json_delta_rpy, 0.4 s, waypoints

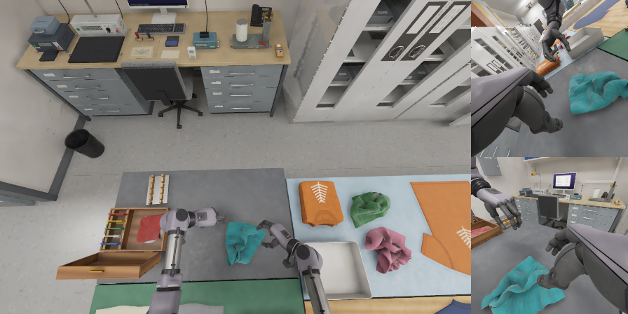R 230 -122 968, -7 60 -79, 97 22 8, 52, tips 15 13 125, 24 80 125, 5 81 126, -11 40 66, -27 37 59. L 297 92 966, 4 -24 -97, -13 96 -24, 57, tips 15 -11 124, 24 -83 125, 5 -83 125, -11 -40 66, -27 -38 60. Base. Camera 220 -2 1866, 41 -1 -91, -3 -100 0

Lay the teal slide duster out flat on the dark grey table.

{"right": {"position": {"x": 4.7, "y": 19.9, "z": 0.0}, "rotation": {"roll": 0.0, "pitch": 0.0, "yaw": 0.5}, "grip": 0.54, "thumb": {"thumb_x": 0.1, "thumb_y": 0.0, "thumb_z": 0.0}, "index": {"index_x": 0.1, "index_y": -0.5, "index_z": 0.0}, "ring": {"ring_x": -0.4, "ring_y": 0.3, "ring_z": -0.3}, "little": {"little_x": 0.4, "little_y": 0.1, "little_z": 0.1}}, "left": {"position": {"x": -0.7, "y": 0.4, "z": 0.4}, "thumb": {"thumb_x": 0.1, "thumb_y": 0.2, "thumb_z": 0.0}, "index": {"index_x": 0.3, "index_y": -0.2, "index_z": 0.0}, "middle": {"middle_x": 0.0, "middle_y": 0.3, "middle_z": 0.0}, "ring": {"ring_x": -0.1, "ring_y": 0.0, "ring_z": 0.1}, "little": {"little_x": -0.1, "little_y": 0.0, "little_z": 0.1}}, "base": {"forward": -4.3, "left": -18.6, "turn_left": -0.2}}
